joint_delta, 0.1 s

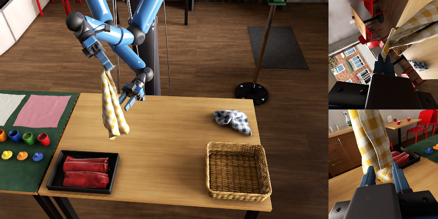R joints -57 15 56 -88 -71 108, 519 72 200, 95 -27 -14, -28 -96 0, 39. L joints -36 33 97 -65 -112 -63, 584 81 482, 46 71 -54, -66 -13 -74, 3. Torso joints 831. Base. Camera 1403 510 1156, -67 -18 -72, -22 97 -3

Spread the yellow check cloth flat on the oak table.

R506504494497505502500 L500500500500500500497 B500500500
